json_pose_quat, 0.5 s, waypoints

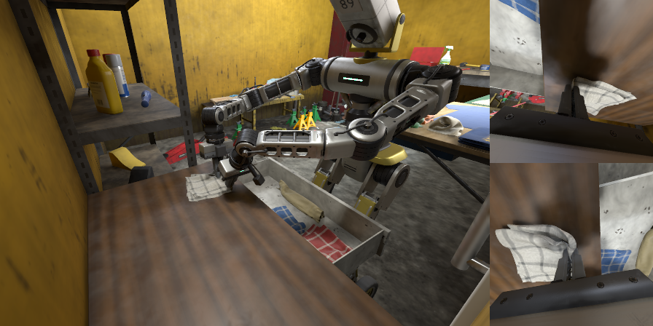R 559 -160 846, 3 14 -99, -100 -1 -3, 4. L 557 -84 847, 5 -50 -86, 100 4 3, 3. Base. Camera 854 517 1269, -45 -76 -46, -85 52 -2
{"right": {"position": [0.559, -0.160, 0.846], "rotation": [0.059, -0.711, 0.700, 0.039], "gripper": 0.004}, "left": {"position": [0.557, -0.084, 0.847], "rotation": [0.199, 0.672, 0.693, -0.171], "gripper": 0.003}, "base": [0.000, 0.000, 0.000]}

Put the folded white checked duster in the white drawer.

{"right": {"position": [0.450, -0.165, 0.826], "rotation": [0.063, -0.715, 0.695, 0.035], "gripper": 0.000}, "left": {"position": [0.447, -0.090, 0.826], "rotation": [0.202, 0.673, 0.692, -0.167], "gripper": 0.004}}
